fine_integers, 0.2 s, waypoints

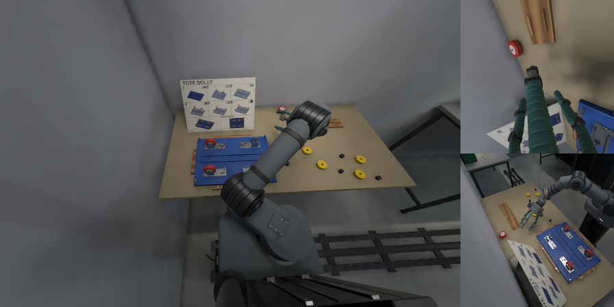R 671 -182 93, 78 15 -61, -50 -43 -75, 83. Base. Camera 11 164 735, 56 -4 -83, -6 -100 0
67088,-18171,9305,-20734,11920,-8881,8323,0,0,0

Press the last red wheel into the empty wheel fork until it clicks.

71817,-20981,8505,-18949,12226,-9090,8325,-7,-81,0
